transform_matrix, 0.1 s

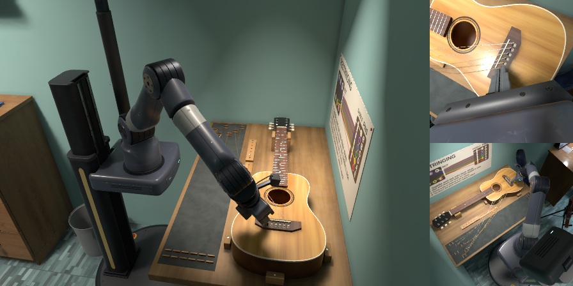R 553 -288 116, 35 31 -88, 67 -74 0, 1. Base. Camera 569 -975 816, -18 82 -54, 98 19 -4
matrix: 0.658 0.670 0.345 0.553 0.592 -0.743 0.313 -0.288 0.466 -0.001 -0.885 0.116; gripper: 0.001
base: 0.000 0.000 0.000

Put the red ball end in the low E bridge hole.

matrix: 0.657 0.670 0.346 0.553 0.593 -0.743 0.312 -0.288 0.465 0.000 -0.885 0.111; gripper: 0.000
